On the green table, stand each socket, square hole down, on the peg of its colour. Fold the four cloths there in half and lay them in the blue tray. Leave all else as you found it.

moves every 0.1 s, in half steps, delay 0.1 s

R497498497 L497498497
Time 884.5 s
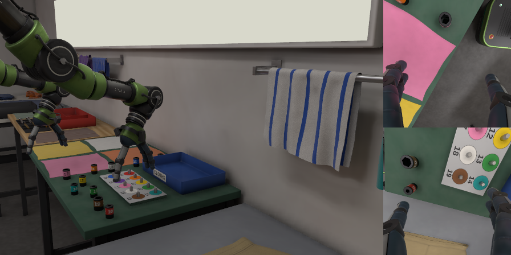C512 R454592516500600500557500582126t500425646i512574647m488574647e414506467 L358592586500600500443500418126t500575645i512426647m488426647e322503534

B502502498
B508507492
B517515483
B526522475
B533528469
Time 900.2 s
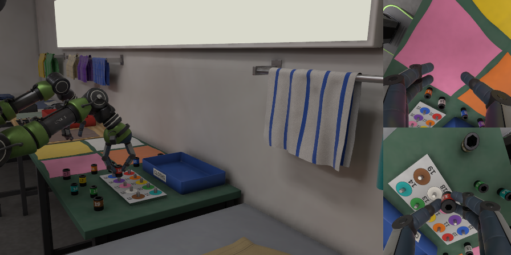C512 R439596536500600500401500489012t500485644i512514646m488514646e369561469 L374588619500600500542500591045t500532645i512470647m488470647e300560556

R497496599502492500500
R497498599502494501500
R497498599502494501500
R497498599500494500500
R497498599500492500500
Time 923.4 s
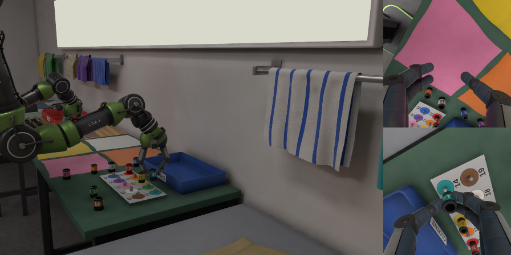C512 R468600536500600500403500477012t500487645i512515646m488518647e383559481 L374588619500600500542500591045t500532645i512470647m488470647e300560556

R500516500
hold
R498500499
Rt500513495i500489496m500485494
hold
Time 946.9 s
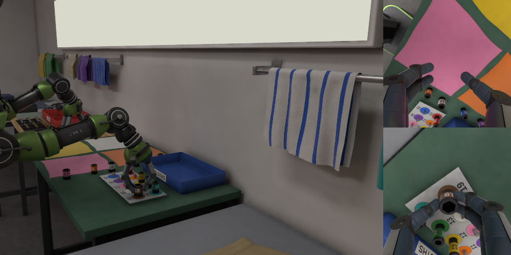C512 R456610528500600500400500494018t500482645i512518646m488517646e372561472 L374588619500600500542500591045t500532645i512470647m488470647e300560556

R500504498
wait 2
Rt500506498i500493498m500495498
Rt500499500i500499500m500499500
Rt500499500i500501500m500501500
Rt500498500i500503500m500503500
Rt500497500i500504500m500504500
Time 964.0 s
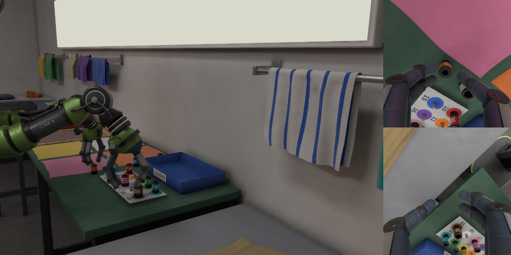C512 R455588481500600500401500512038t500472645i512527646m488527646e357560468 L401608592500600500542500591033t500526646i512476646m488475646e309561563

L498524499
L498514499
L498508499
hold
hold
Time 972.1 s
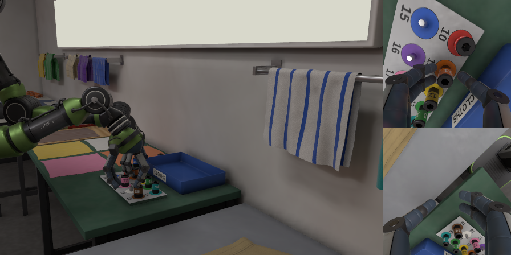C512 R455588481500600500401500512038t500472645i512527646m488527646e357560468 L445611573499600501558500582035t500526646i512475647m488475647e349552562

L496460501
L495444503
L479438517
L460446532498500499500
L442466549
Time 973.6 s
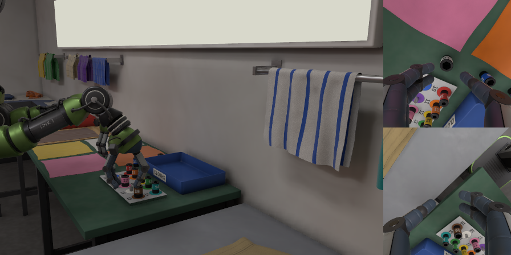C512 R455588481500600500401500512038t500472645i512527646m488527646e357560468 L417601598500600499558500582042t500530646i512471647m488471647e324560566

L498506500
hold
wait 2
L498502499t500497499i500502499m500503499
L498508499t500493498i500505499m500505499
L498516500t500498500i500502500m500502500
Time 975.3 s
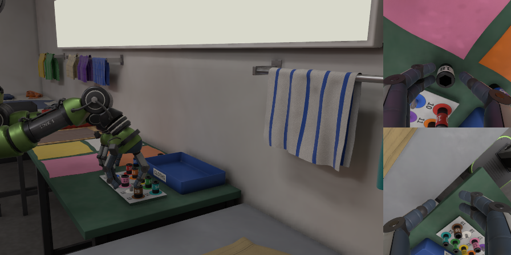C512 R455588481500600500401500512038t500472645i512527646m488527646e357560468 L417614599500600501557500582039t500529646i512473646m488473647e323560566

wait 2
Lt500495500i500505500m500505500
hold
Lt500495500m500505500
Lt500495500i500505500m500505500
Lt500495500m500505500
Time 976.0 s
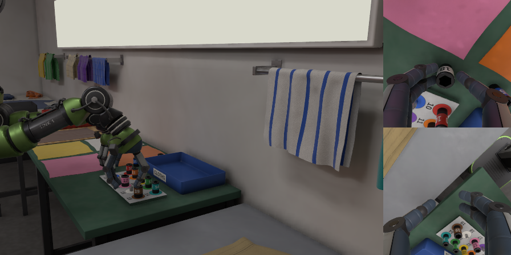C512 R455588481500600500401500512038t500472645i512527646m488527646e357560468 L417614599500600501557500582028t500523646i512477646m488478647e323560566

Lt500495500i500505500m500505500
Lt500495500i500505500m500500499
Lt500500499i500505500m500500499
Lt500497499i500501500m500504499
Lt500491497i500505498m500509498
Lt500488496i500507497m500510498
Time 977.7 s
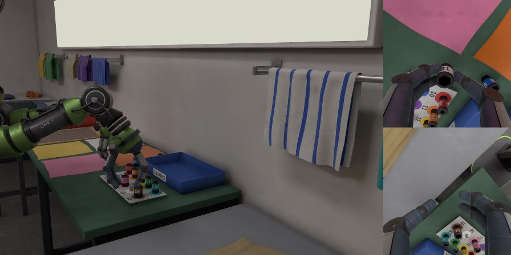C512 R455588481500600500401500512038t500472645i512527646m488527646e357560468 L418604598500600500557500582018t500517645i512482646m488482647e323560566

L539472421498498500500
L544492409
L547496404500498500500
L547498404500498500500
L547498404
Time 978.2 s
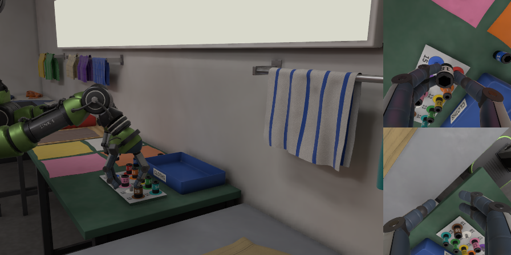C512 R455588481500600500401500512038t500472645i512527646m488527646e357560468 L425597583500600500556500583018t500517645i512483646m488482647e332558564

L547498404500498500500
L547496404
L545496405498496499500
L545496407
L545498407
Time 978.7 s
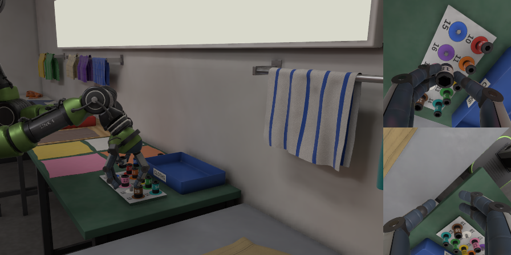C512 R455588481500600500401500512038t500472645i512527646m488527646e357560468 L438597559500600500555500584018t500517645i512483646m488482647e344554558

L544504411500498500500
L534522428
L523540451
L508542475
L502532491
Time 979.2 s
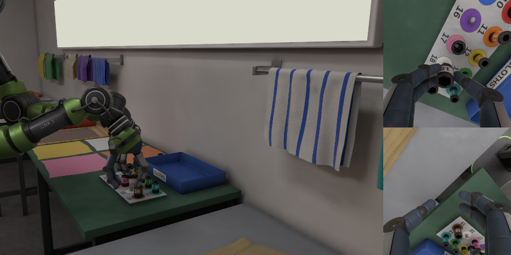C512 R455588481500600500401500512038t500472645i512527646m488527646e357560468 L447600541500600500553500585018t500517645i512483646m488482647e354549550

L498518499
hold
hold
hold
hold
L498502500
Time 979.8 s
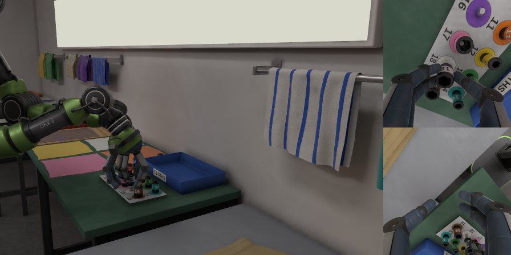C512 R455588481500600500401500512038t500472645i512527646m488527646e357560468 L447605540500600500553500585018t500517645i512483646m488482647e355548550

L499506502
L499508502
L498508500i500512496
L498508500
L498508500
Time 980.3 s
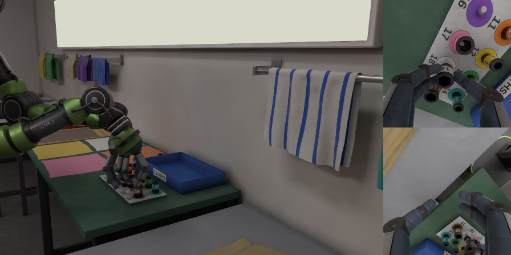C512 R455588481500600500401500512038t500472645i512527646m488527646e357560468 L448607540500600500553500585018t500517645i512483646m488482647e355548550

L496510501
L496510501
L496510501
L498508500
L498508500
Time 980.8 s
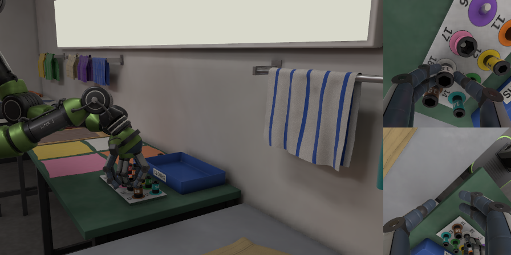C512 R455588481500600500401500512038t500472645i512527646m488527646e357560468 L448610540500600500553500585018t500517645i512483646m488482647e355548550

L498508500
hold
hold
hold
L498502500t500493498i500506498m500506498
Lt500499500i500500501m500500501
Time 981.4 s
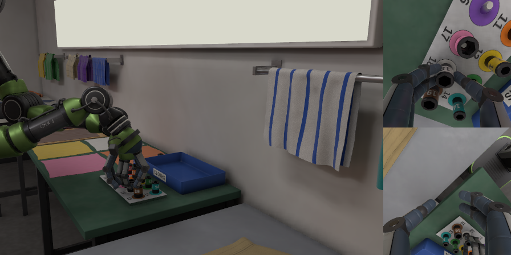C512 R455588481500600500401500512038t500472645i512527646m488527646e357560468 L448611540500600500553500585018t500517645i512483646m488482647e355548550

Lt500501500i500498500m500498500
Lt500502500i500497500m500497500
Lt500503500i500496500m500496500
Lt500507500i500493500m500493500
Lt500507500i500493500
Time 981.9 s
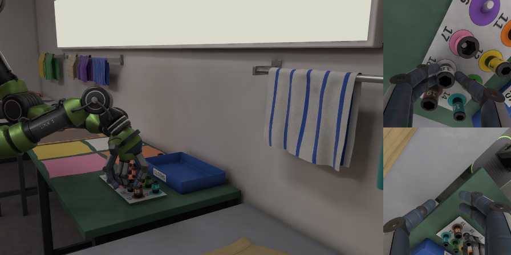C512 R455588481500600500401500512038t500472645i512527646m488527646e357560468 L448611540500600500553500585024t500521646i512480647m488479647e355548550

Li500496500
Lt500502500m500499500
hold
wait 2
L498490500t500502500i500498500m500498500
L496476501
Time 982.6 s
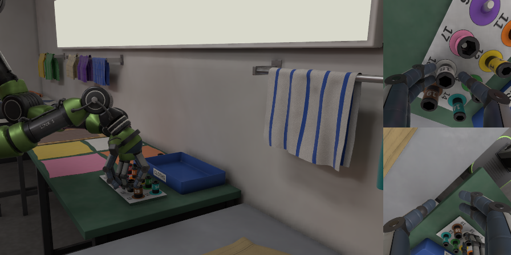C512 R455588481500600500401500512038t500472645i512527646m488527646e357560468 L448611540500600500553500585037t500527646i512474647m488474647e355548550

L497454503
L496436509
L494438536500502500500
L490452568
L486474594500504502500
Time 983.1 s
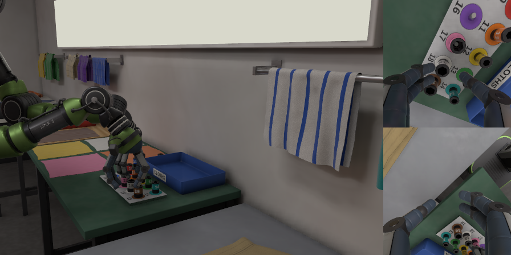C512 R455588481500600500401500512038t500472645i512527646m488527646e357560468 L448601542501600500554500584040t500529646i512472647m488472647e354549551

L486488606500506500500
L485496610500506500500
L485498610500506500500
L485498609500506500500
L487498608502506500500
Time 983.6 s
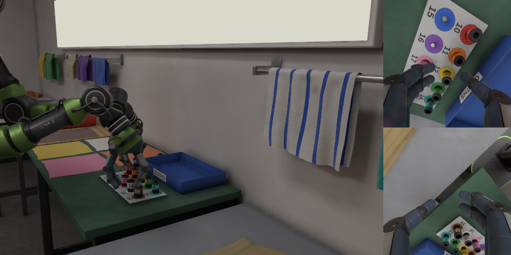C512 R455588481500600500401500512038t500472645i512527646m488527646e357560468 L445598568500600499557501582040t500529646i512472647m488472647e349552559

L487500608502506500500
L485500609
L485500610500506500500
L487498610
L487498610502506500500
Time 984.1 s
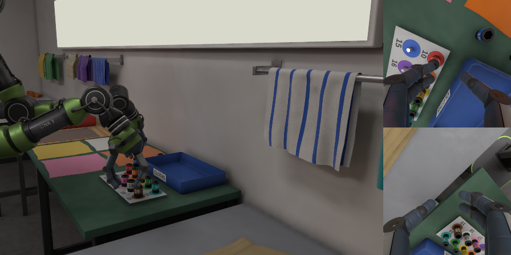C512 R455588481500600500401500512038t500472645i512527646m488527646e357560468 L442598592499600499561501579040t500529646i512472647m488472647e346553567

L486498606501506498500
L488506595
L488514579500504500500
L491522549
L495522524
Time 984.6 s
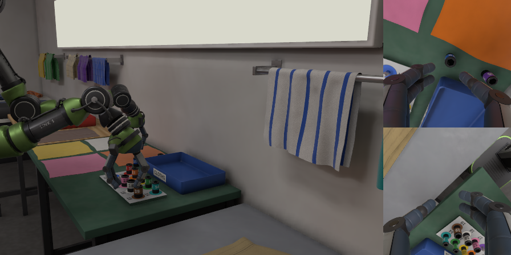C512 R455588481500600500401500512038t500472645i512527646m488527646e357560468 L440600614500600499564501577040t500529646i512472647m488472647e346553574

L497516505
hold
hold
hold
hold
L500502500t500497499i500502499m500503499
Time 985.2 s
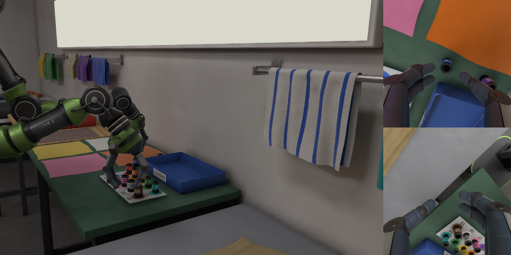C512 R455588481500600500401500512038t500472645i512527646m488527646e357560468 L440603616500600500564501577040t500529646i512472647m488472647e346553575

L500508500t500493499i500505499m500506499
L500516500501500498500t500498500i500502500m500502500
L498524500t500494499i500505499m500505499
L498530500t500502500i500499500m500499500
L498534500
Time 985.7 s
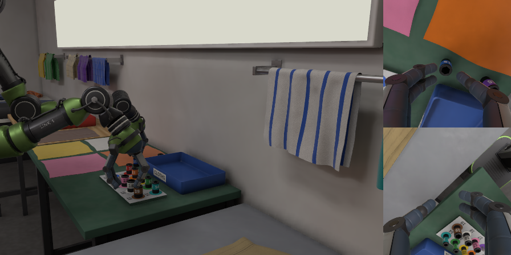C512 R455588481500600500401500512038t500472645i512527646m488527646e357560468 L440605616500600500564500577032t500524645i512476646m488476646e346553575

L498534500t500503501i500498501
L498532500
L498522500
L498514499
L498506499
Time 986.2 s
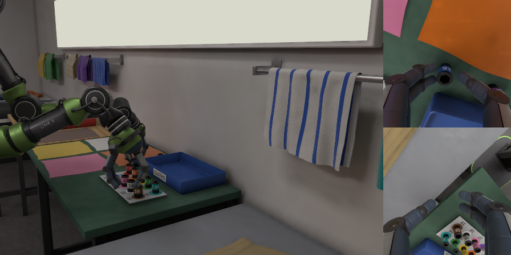C512 R455588481500600500401500512038t500472645i512527646m488527646e357560468 L440613616500600500564500577035t500526646i512474647m488475646e346553575

hold
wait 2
Lt500494500i500505500m500504500
hold
Lt500494500i500505500m500504500
Lt500494500i500505500m500504500
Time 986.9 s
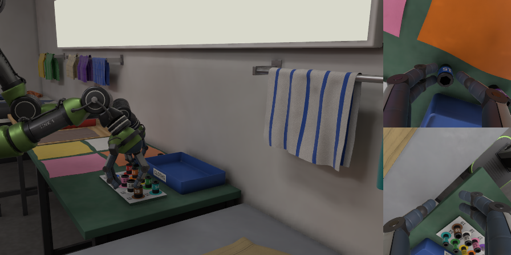C512 R455588481500600500401500512038t500472645i512527646m488527646e357560468 L440614616500600500564499577028t500522646i512478647m488477646e346553575

Lt500494500i500505500m500504500
Lt500494500i500505500m500504500
Lt500499500i500505500m500504501
Lt500498499i500501500m500499500
Lt500493497i500504498m500504498
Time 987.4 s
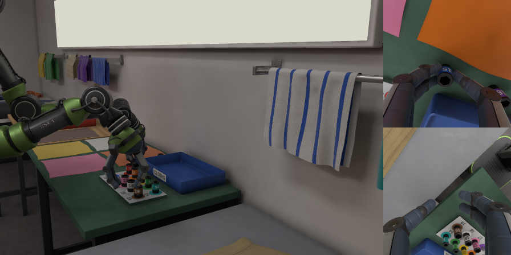C512 R455588481500600500401500512038t500472645i512527646m488527646e357560468 L440614616501600500564499577017t500516646i512483647m488482647e346553575

Lt500487495i500508497m500508497
Lt500484493i500512495m500512496
hold
Lm500512496
hold
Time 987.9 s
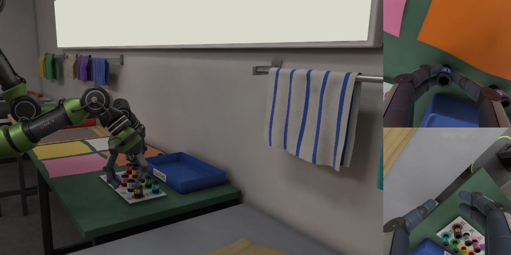C512 R455588481500600500401500512038t500472645i512527646m488527646e357560468 L440614616500600500564499577013t500514645i512484646m488482646e346553575

Lt500487495
hold
hold
L498490500
L498478500
L498456500
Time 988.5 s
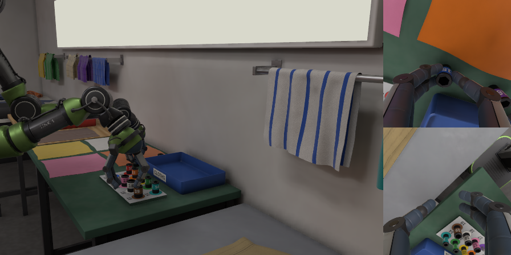C512 R455588481500600500401500512038t500472645i512527646m488527646e357560468 L440614616500600500564499577013t500514645i512485646m488482646e346553575

L497438497
L493422487
L487422472499496502500
L477442448499492502500
L470468425500490500500
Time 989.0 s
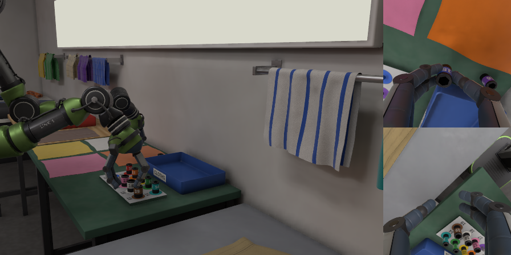C512 R455588481500600500401500512038t500472645i512527646m488527646e357560468 L439602615501600500564499577013t500514645i512485646m488482646e345553574

L464488410500488500500
L461496407500488500500
L461498407498486500500
L461500407498486500500
L463502408499488502500
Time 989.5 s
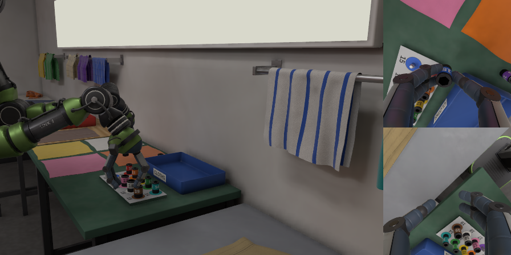C512 R455588481500600500401500512038t500472645i512527646m488527646e357560468 L432596595501600500556499583013t500514645i512485646m488482646e337557567

L462508412500488502500
L471524431500490502500
L479540454m500513495
L489544478
L494534493
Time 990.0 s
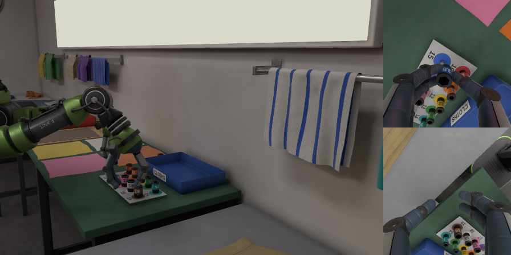C512 R455588481500600500401500512038t500472645i512527646m488527646e357560468 L425600577500600501549500587013t500514645i512485646m488482646e331558563

L498518499
L498506500
hold
hold
hold
hold
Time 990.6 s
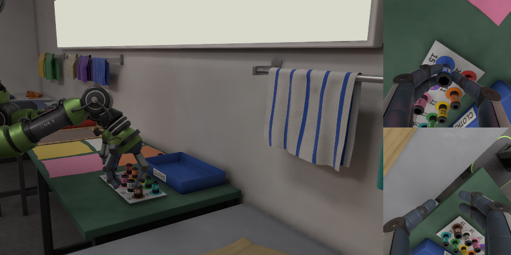C512 R455588481500600500401500512038t500472645i512527646m488527646e357560468 L424605576500600500549500587013t500514645i512485646m488482646e330559563

L498500500
L498504499
L498508499
L498510499
L498510499
L498510500
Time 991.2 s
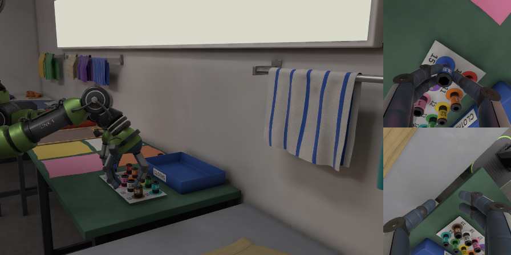C512 R455588481500600500401500512038t500472645i512527646m488527646e357560468 L424607576500600500549500587013t500514645i512485646m488482646e330559563

L498510500
L498510500
L498510500
L498510499
L498510499
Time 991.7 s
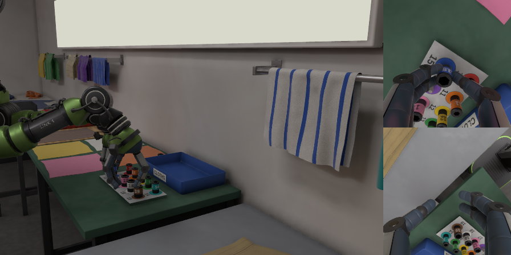C512 R455588481500600500401500512038t500472645i512527646m488527646e357560468 L424609576500600500549500587013t500514645i512485646m488482646e330559563

L498510499
L498506500
L498502500
hold
hold
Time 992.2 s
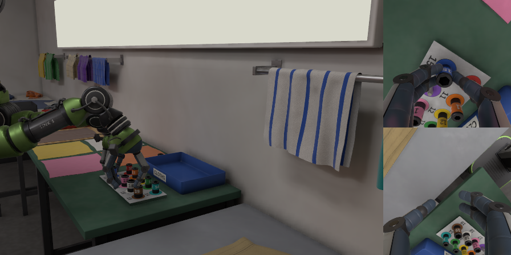C512 R455588481500600500401500512038t500472645i512527646m488527646e357560468 L424611576500600500549500587013t500514645i512485646m488482646e330559563

L498502500t500494498i500505499m500507498
Lt500499500i500500501m500500501
Lt500501500i500498500m500498500
Lt500502500i500497500m500497500
Lt500503500i500496500m500496500
Lt500510500i500492500m500492500
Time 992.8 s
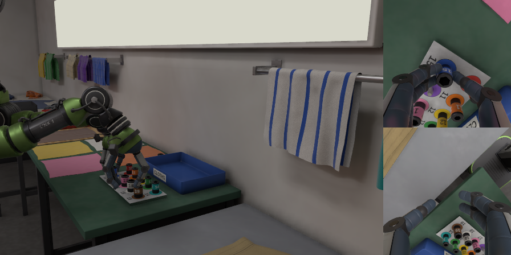C512 R455588481500600500401500512038t500472645i512527646m488527646e357560468 L424611576500600500549500587017t500516645i512483646m488481646e330559563

Lt500511500i500491500m500492500
Lt500507500i500495500m500496500
Lm500501500
hold
hold
hold
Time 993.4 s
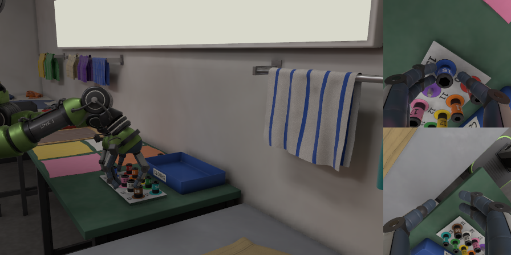C512 R455588481500600500401500512038t500472645i512527646m488527646e357560468 L424611576500600500549500587035t500526646i512475646m488475646e330559563

L498490500t500503500i500497500m500497500
L498478500m500497500
L498456500i500498500
L499440504500500498500
L513434521500502498500
L528442541500504500500
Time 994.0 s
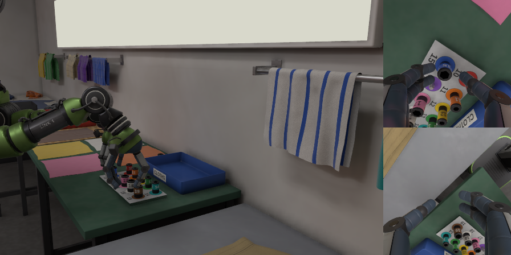C512 R455588481500600500401500512038t500472645i512527646m488527646e357560468 L425605576500600500549500587040t500529646i512472646m488472646e330559563

L544462562500508500500
L551482574500510500500
L557496581500512500500
L558498581500512500500
L557498581500510500500
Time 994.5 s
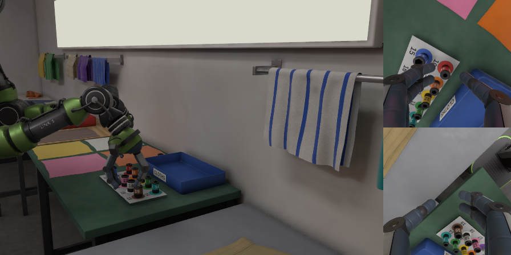C512 R455588481500600500401500512038t500472645i512527646m488527646e357560468 L433597588500600500553500585040t500529646i512472646m488472646e340556566

L557498581501510498500
L557498581501510498500
L557498581501512498500
L557498581500512498500
L557498581500512498500
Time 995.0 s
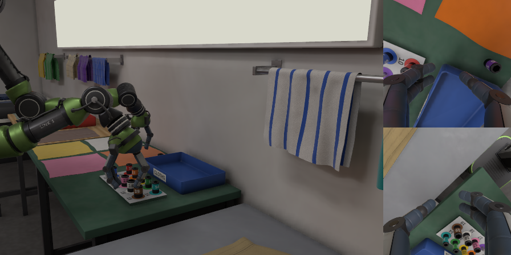C512 R455588481500600500401500512038t500472645i512527646m488527646e357560468 L447598606500600500560500580040t500529646i512472646m488472646e354549574

L558496581500510498500
L556498579501510498500
L549508568502510500500
L538520555502508500500
L522524532
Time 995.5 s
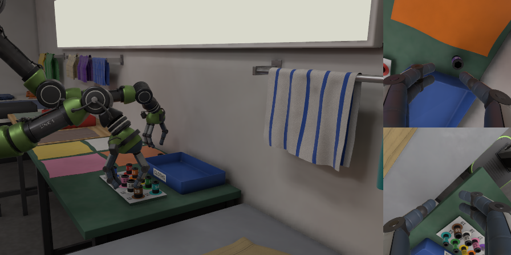C512 R455588481500600500401500512038t500472645i512527646m488527646e357560468 L460598625500600499567501574040t500529646i512472646m488472646e368538584

L507524513
hold
hold
L498500499
hold
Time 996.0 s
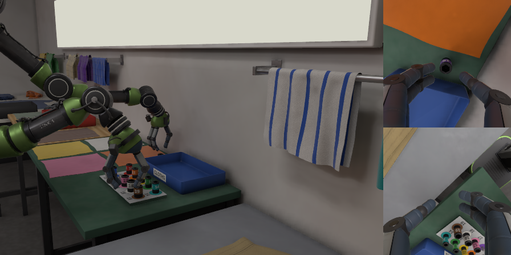C512 R455588481500600500401500512038t500472645i512527646m488527646e357560468 L464603630500600500569500572040t500529646i512472646m488472646e372533587

hold
hold
hold
L496500499t500498500i500501500m500501500
L496506499t500493498i500505499m500504499
L498514500t500497499i500502500m500502500
